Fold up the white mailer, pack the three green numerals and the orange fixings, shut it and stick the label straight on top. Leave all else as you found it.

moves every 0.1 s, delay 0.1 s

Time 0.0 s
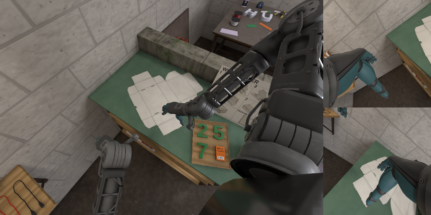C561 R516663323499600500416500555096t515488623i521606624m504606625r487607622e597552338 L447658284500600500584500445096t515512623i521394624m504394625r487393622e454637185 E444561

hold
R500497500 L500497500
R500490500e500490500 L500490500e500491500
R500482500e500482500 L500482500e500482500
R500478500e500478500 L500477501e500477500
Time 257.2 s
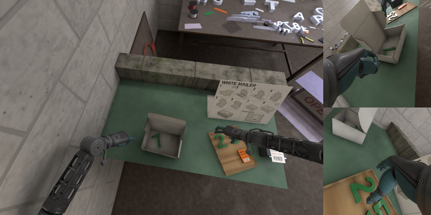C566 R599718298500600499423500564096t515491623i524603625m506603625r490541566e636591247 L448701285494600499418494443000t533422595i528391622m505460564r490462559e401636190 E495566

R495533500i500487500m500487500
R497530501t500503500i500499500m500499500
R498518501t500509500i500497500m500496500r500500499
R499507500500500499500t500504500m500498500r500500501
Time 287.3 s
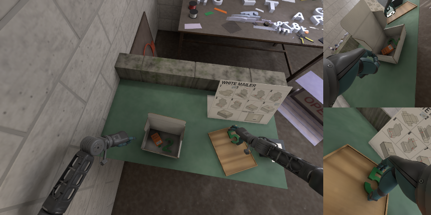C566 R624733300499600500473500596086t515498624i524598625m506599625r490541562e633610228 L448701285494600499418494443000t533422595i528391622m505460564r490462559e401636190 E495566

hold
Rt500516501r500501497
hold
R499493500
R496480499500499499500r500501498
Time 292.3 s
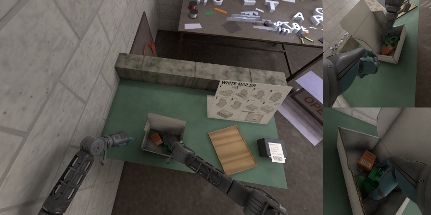C566 R513731289500600500456500590086t515496624i524597625m506598625r490543556e590645217 L448701285494600499418494443000t533422595i528391622m505460564r490462559e401636190 E495566

Rt499517502
Rt499515501i500493501m500495500
R500499500t500506501i500497501m500498500
R500498500t501499500i500501500m500501500
R500494500t501497500i500502500m500502500
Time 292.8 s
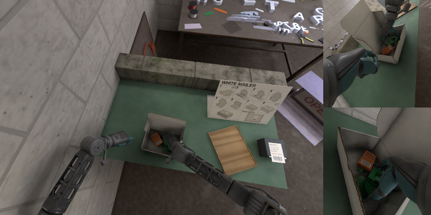C566 R513731289500600500456500590088t514496624i524598625m506599625r490543556e590645217 L448701285494600499418494443000t533422595i528391622m505460564r490462559e401636190 E495566

R500490500t501495500i500504500m500504500
R500482500t500492498i499505500m500508500r500498504
R500473499t500495499i499505500m500505500r500497506
R499466495r500497507
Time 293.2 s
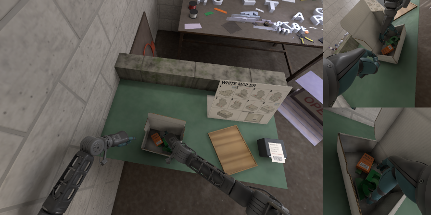C566 R513723289500600500456500590096t515488623i523605625m506606625r490541559e593644216 L448701285494600499418494443000t533422595i528391622m505460564r490462559e401636190 E495566

R497464488i500501500r500499506
R495467478t500501500
R494471469501500501500
R496474462503502502500r500500501e512494472
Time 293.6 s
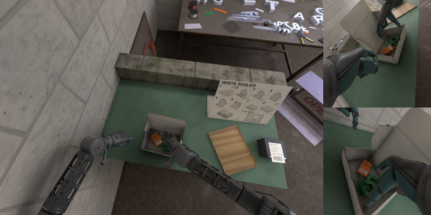C566 R511709281500600501456499590096t515488623i523605624m506606625r490540565e598642210 L448701285494600499418494443000t533422595i528391622m505460564r490462559e401636190 E495566

R500473460505503502500r500500501
R505470461507505503500
R509468464509506504500
R507476475507504503500
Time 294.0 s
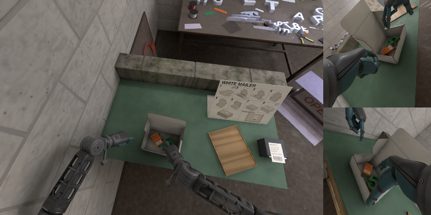C566 R513697266496599510463489592096t515488623i523606624m506606625r490540566e604637194 L448701285494600499418494443000t533422595i528391622m505460564r490462559e401636190 E495566

hold
R500498500
hold
Rt500499500
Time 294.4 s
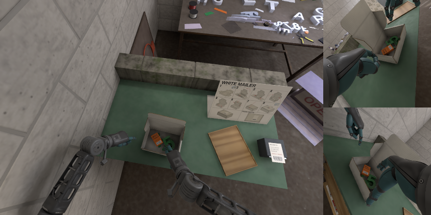C566 R514694263495599513464486592096t515488623i523606624m506606625r490540566e605636191 L448701284494600499418494443000t533422595i528391622m505460564r490462559e401636190 E495566

Rt511506502i501504498m500502500
Rt543532499i502516492m500512498r500499513
Rt559563483i502529482m499527493r497517543
Rt543584462i502528480m498537484r494566550
